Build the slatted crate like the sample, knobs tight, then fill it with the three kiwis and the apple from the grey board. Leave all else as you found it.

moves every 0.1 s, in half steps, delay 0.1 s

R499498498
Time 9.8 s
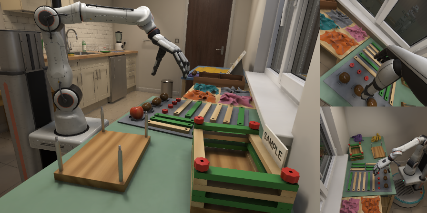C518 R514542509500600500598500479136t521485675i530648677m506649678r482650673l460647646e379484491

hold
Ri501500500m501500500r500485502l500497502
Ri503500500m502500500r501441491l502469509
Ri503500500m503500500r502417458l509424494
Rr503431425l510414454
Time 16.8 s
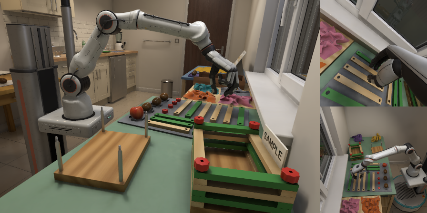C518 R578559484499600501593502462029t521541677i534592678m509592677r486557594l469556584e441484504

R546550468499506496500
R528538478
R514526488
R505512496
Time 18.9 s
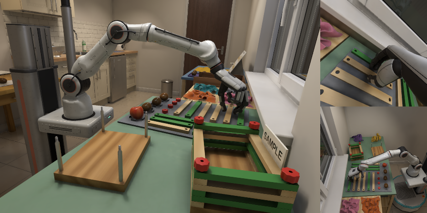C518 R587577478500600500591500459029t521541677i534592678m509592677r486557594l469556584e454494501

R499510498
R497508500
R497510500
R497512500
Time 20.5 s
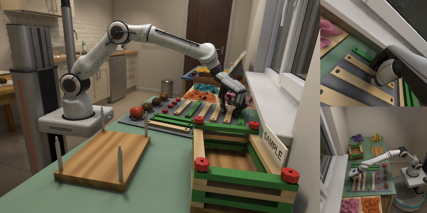C518 R587579478500600500591500459023t521544677i534588678m509588678r486557594l469556584e454495501

Rt504535486i497484494m499484492l501501496
R493486495t504537485i497482493m499483491r500500496
R487468488i497481493m499482492r500500496l501501496
R469450471500498500500r500501496
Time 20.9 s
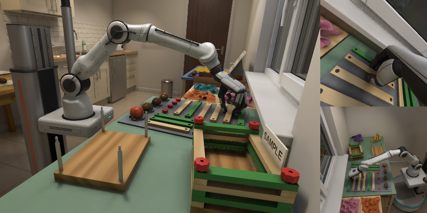C518 R586578477500600500591500459019t522547676i534588678m509587677r486557589l470557580e454494501

R447444451r500501496l501501497
R432444437501496502500r500501496l500501497
R424448431501496502500
R424454431501496502500r500501496l500501497
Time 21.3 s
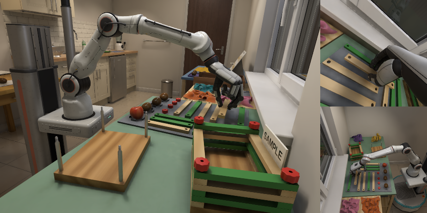C518 R575567466500600500592500461019t522547676i534588678m509587678r486558584l470558576e444487498

R423456429501494502500
R424454428r500501497l500501497
R424454428500496503500
R423456429500494503500t503536486r499502498
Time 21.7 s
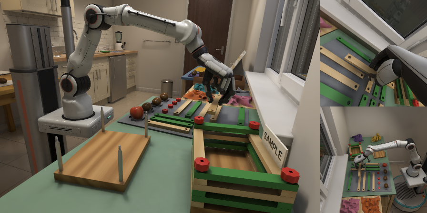C518 R559557451501600500593500464019t522547676i534588678m509587678r486559581l469559573e431480495

R424458431
R421460428501496502500
R420466426501494502500
R419478425
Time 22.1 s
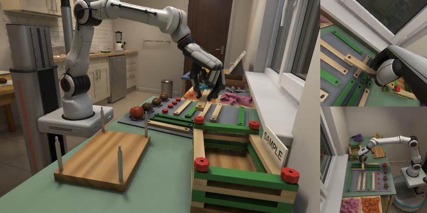C518 R542549436501600501595500468019t521547676i534588678m509588678r485561579l469560572e421476494

R419490425498496501500
R418498423498496501500
R418500423500496503500
R417498426500496503500
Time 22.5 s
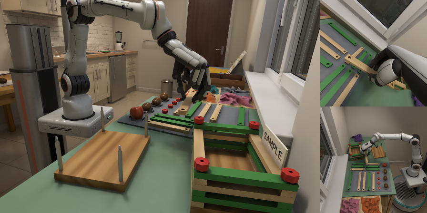C518 R525547419501600500596499471019t521547676i534588678m509588678r485561579l469560572e414474492

R416498425500494503500
R419498425
R420500426501496502500
R419500425498496501500
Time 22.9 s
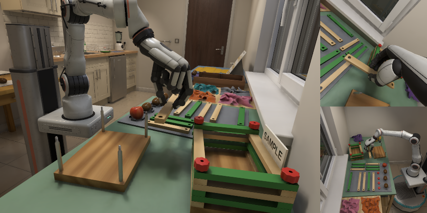C518 R507547403500600500597500475019t521547676i534588678m509588678r485561579l469560572e410474488

R419500425498496501500
R424502431500496503500
R435506440500496503500
R452510457
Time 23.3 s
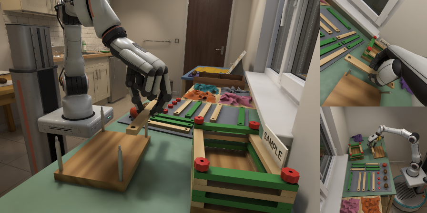C518 R489548386500600500598500479019t521547676i534588678m509588678r485561579l469560572e408476480

R469514474
R485510489
R496504498
hold
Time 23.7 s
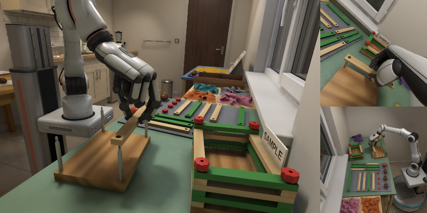C518 R484550382500600500598500479019t521547676i534588678m509588678r485561579l469560572e407477477

hold
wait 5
R498496504
hold
hold
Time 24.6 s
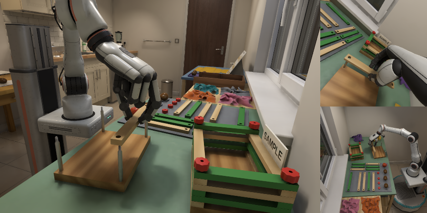C518 R484550382499600500598501479019t521547676i534588678m509588678r485561579l469560572e407477477

hold
R500504503500498497500
R501508504502498496500
R500514503
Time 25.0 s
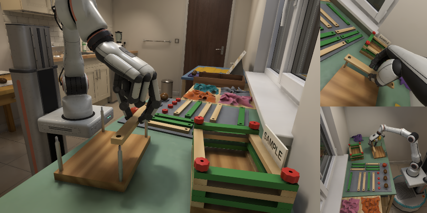C518 R484550383500600500598500479019t521547676i534588678m509588678r485561579l469560572e407477477

R500520503
R500522503
R498522501
R498526501
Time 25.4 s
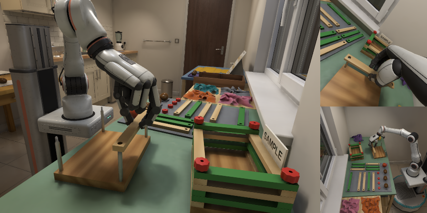C518 R485555383501600501598499479019t521547676i534588678m509588678r485561579l469560572e407477477

R498532501
R500546503
R500558503
R498562501
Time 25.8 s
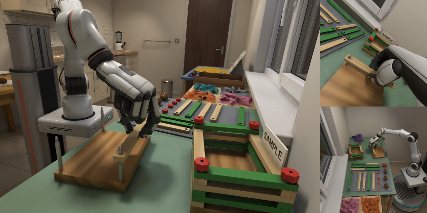C518 R485563383501600501598499479019t521547676i534588678m509588678r485561579l469560572e408478476

R498556501
R498540501
R500524503
R498510504
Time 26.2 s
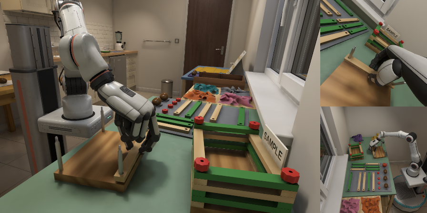C518 R485575383501600501598499479019t521547676i534588678m509588678r485561579l469560572e409479473

R498502501
hold
hold
R498498501
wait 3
Rt502522493i498488496m500488495
Rt500504499i500498499m500498499
Rt500499500i500501500m500501500
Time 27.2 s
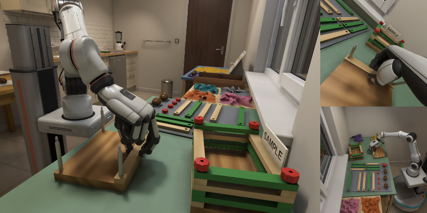C518 R485576383501600501598499479020t521546676i534588678m509588678r485561579l469560572e409479473

Rt500499500i500502500m499502500
Rt500499500i500502500m500502500
Rt500498500i500502500m500502500r501500500l499500500
Ri500502500m500502500
Rt500498500i500501500m500501500
R501492504t500498500r500500504l500500502
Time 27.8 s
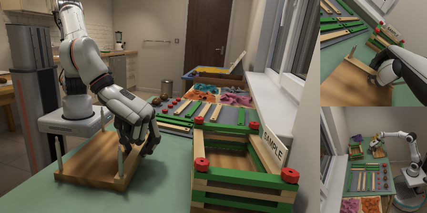C518 R485576383501600501598499479028t521543677i534592678m509592678r486560579l468560572e409479473

R501474507r499498505l502497507
R505450515r500496506l503495507
R509424526498502501500r500498508l501499505
R514408538500504503500l500501504
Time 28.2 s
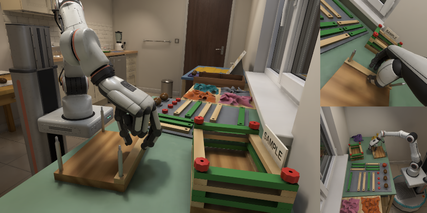C518 R485569385501600501598499479029t521541676i534592678m509592678r486557586l470555579e408478475

R518404545500504503500t501500500r500500506l500501504
R520408551
R525418563501504502500r500500503
R530434574l501499501
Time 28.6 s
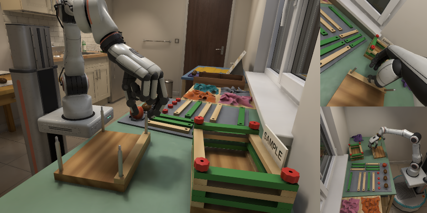C518 R490549395500600500597500476029t521541677i534592678m509592678r486557593l469557583e406474485

R536458588500504500500
R537482592500504500500l501499501
R539500596502504499500
R540512598502504499500
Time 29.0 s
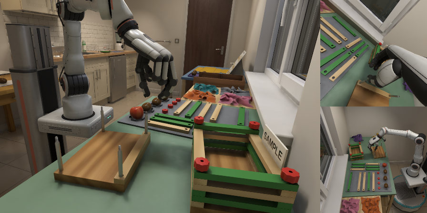C518 R498542414500600500596500473029t521541677i534592678m509592678r486557594l470556584e402471497

R540520595500504500500
R540524595500504500500
R540528595502504499500
R539528593502504499500
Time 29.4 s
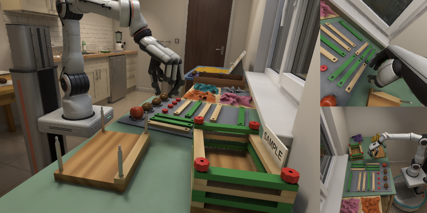C518 R507546435499600499595501469029t521541677i534592678m509592678r486557594l470555584e397470506

R539530593502504499500
R537530595
R537530595502504499500
R539528593502504499500
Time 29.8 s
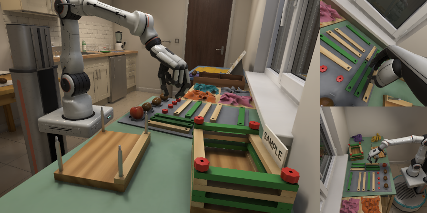C518 R515553455499600500594501466029t521541677i534592678m509592678r486557594l470555584e394469509

R539528593502504499500
R539530593502504499500
R540530595502504499500
R540532595502504499500
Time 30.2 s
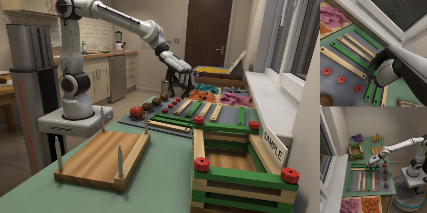C518 R524560475499600500593501463029t521541677i534592678m509592678r486557594l470555584e395469509

R537532592502504499500
R535532589502504499500
R529530573
R522530555503502497500
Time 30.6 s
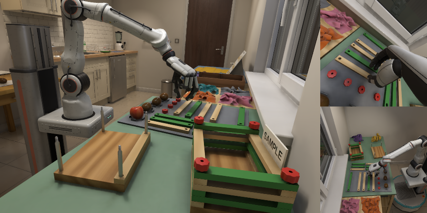C518 R533567495499600499592501460029t521541677i534592678m509592678r486557594l470555584e402470509

R513526534
R506518516502500499500
R500508503
hold
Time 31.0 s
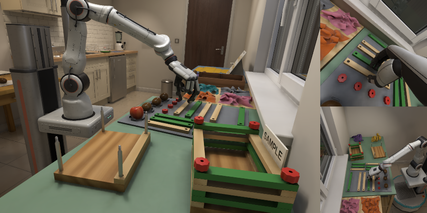C518 R536572502500600500591500459029t521541677i534592678m509592678r486557594l470555584e407471510

hold
hold
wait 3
R497500497
hold
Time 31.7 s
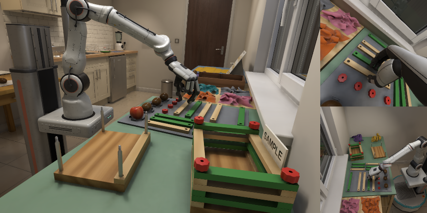C518 R536572501500600500591500459029t521541677i534592678m509592678r486557594l470555584e407471510

hold
R499498498
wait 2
R497506500
R497516500
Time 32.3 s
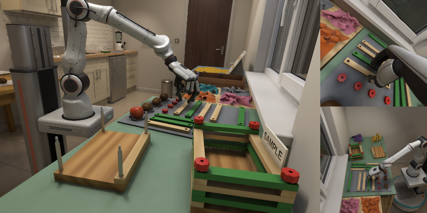C518 R536573501500600500591500459029t521541677i534592678m509592678r486557594l470555584e407471510

R497524500
R497526500
R499522498
R499518498
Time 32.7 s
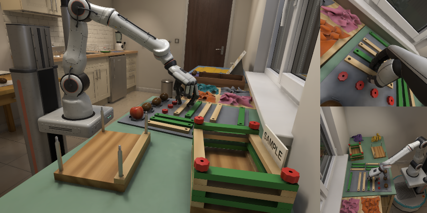C518 R535578501500600500591500460029t521541677i534592678m509592678r486557594l470555584e409471510

R499512498
hold
hold
Rt500504500i500496500m500496500
Rm500495500
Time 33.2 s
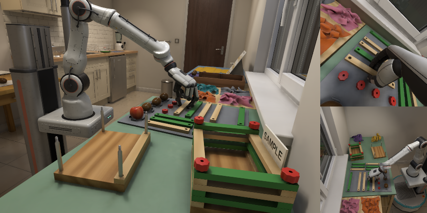C518 R535580501500600500591500460029t521541676i534592678m509592678r486557594l470555584e410471510

Rt500505500i500495500m500495500
Rt500505500i500495500m500495500
Rt500501500i500498500m500500499
Rt501512496i499496498m500495497r500500498l500500499
Rt503527491i498489496m499488494r500500496l500500497
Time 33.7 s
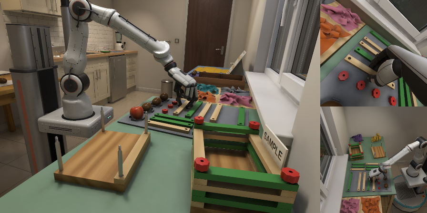C518 R535580501500600500591500460023t521542677i534587678m509587678r486557594l470555584e410471510

Rt504539485i497483494m499482493l501500496
R496494495i497482494m499482493r499500496l501501496
R490476488r499500496l501501496
R478456472m499482492r500500496
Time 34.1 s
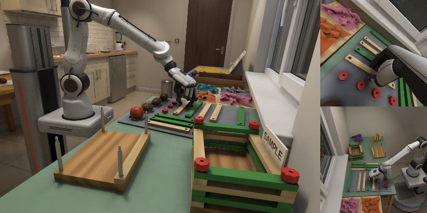C518 R535580501500600500591501460020t521545676i534586678m509586678r486557590l470556580e410471510

R460444450500498500500r500501496l500501497
R443442431500496500500r500501496l500501497
R435446422500494500500
R435452422r500501496l500501497
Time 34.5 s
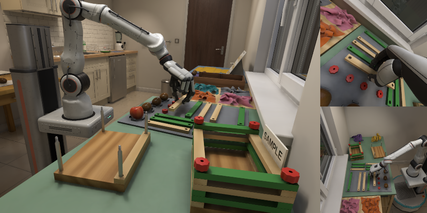C518 R527569491500600500592500461019t521545676i534586678m509586678r486558585l470557576e398470509

R435454419500496503500
R434454417500496503500
R434454417498496501500r499502498l500501499
R432454419498496501500
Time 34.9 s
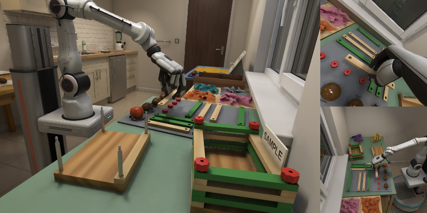C518 R513559474500600501593500464019t522545676i534586678m509586678r486558581l469558573e385470512

R433456420500494503500
R432460416
R432470416500496503500
R430476413500496503500
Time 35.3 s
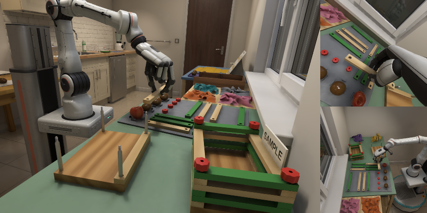C518 R499550457501600501595499468019t522545676i534586678m509586678r486560580l469559573e380471518

R430486413500496503500
R428494411500496503500
R428498411500496503500
R428500411498496504500
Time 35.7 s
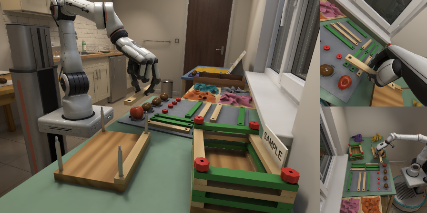C518 R483547438501600501596499471019t522545676i534586678m509586678r486560580l469559573e384470520

R430500410498496504500
R430502413500496503500
R428502411500496503500
R428500411498496501500
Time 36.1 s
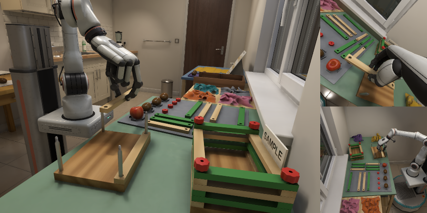C518 R468547419501600501597500474019t522545676i534586678m509586678r486560580l469559573e390469514

R430500413500496503500
R432502416500496503500
R440504425500496503500
R452508441
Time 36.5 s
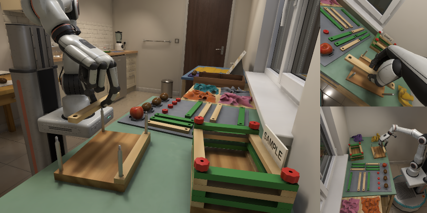C518 R453547400501600501597499478019t522545676i534586678m509586678r486560580l469559573e394470501

R470516465
R486516483
R496508495498498501500
hold
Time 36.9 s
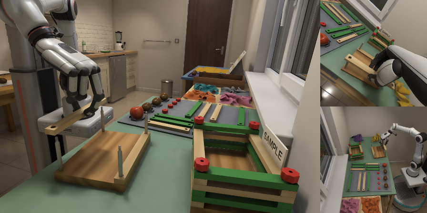C518 R445550391500600501598500479019t522545676i534586678m509586678r486560580l469559573e395471493

R501498502498500501500
hold
hold
hold
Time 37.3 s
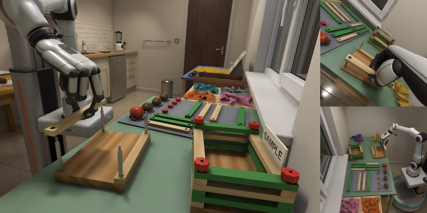C518 R445550391500600500598500479019t522545676i534586678m509586678r486560580l469559573e395471493

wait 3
R500500503
R501500504
Rt503536486i497482493r500501499
hold
hold
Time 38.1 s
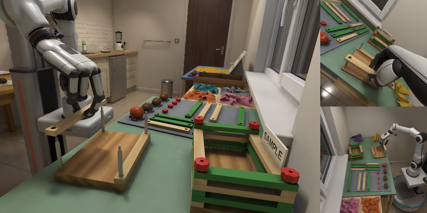C518 R446550391500600500598500479019t521545676i534586678m509586678r486560580l469559573e395471493

R501502504497500497500
R501508504496498495500
R503516503
R501520502
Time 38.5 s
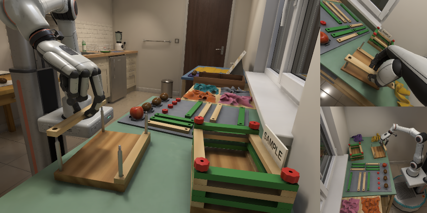C518 R446551392501600499598499480019t521545676i534586678m509586678r486561579l469559572e395471494

R501522502
R498522501499500498500
R500526503
R500532503
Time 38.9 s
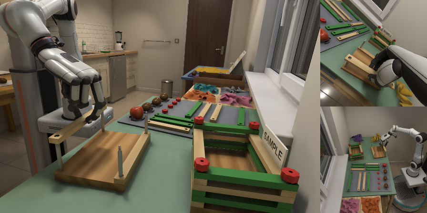C518 R446557392502600498598498480019t521545676i534586678m509586678r486561579l469559572e395471493

R501548502
R500560500
R501562502
R500556503
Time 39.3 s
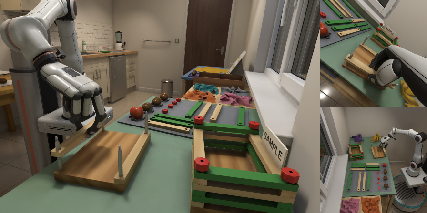C518 R446566391502600499598498480019t521545676i534586678m509586678r486561579l469559572e395471491

R500542503
R498524501
R498510501
hold
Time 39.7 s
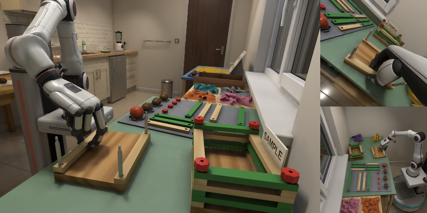C518 R446576392502600499598498480019t521545676i534586678m509586678r486561579l469559572e396472488

hold
R501500502t502527491i497486495m499486494
Rt501509497i499495498m500495498
Rt500499500i500501500m500501500
Rt500499500i501501500m500501500
Rt500499500i500502500m500502500
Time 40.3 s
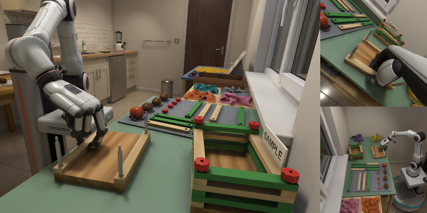C518 R446576392502600498598498480022t521544676i534587678m509587678r486561579l469559572e396472488

Rt500499500i500502500m500502500
Rt500498500i500503500m500503500
Rt500498500
R500494503i500501500
R503478503
